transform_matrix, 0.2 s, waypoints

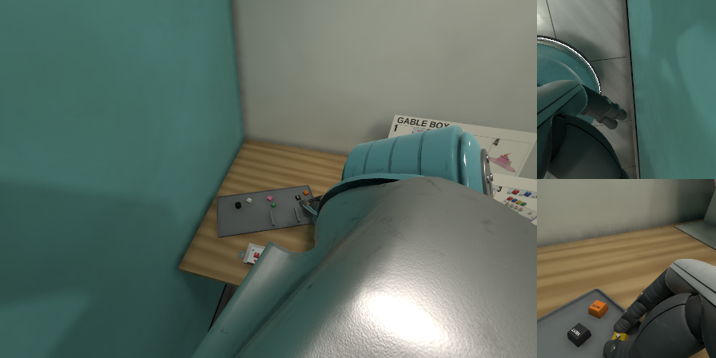R 216 -562 18, 67 -22 -71, -31 -95 1, 2, tips 15 33 124, 16 57 125, 7 44 73. L 220 241 -21, 80 -56 -24, 21 -11 97, 96, tips 15 12 123, 21 -106 124, 4 -106 125. Base. Head -58 48. Camera 77 -67 695, 36 -57 -74, -85 -53 0
right matrix: 0.673 -0.312 0.671 0.216 -0.216 -0.950 -0.225 -0.562 0.708 0.006 -0.706 0.018; gripper: 0.002; thumb: 0.015 0.033 0.124; index: 0.016 0.057 0.125; middle: 0.007 0.044 0.073
left matrix: 0.568 0.208 0.796 0.220 0.823 -0.115 -0.557 0.241 -0.024 0.971 -0.236 -0.021; gripper: 0.096; thumb: 0.015 0.012 0.123; index: 0.021 -0.106 0.124; middle: 0.004 -0.106 0.125
base: 0.000 0.000 0.000
head: -1.012 0.836

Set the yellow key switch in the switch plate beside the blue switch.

right matrix: 0.673 -0.312 0.671 0.216 -0.217 -0.950 -0.224 -0.562 0.707 0.006 -0.707 0.020; gripper: 0.000; thumb: 0.016 0.041 0.122; index: 0.017 0.051 0.124; middle: 0.007 0.044 0.070
head: -1.009 0.836
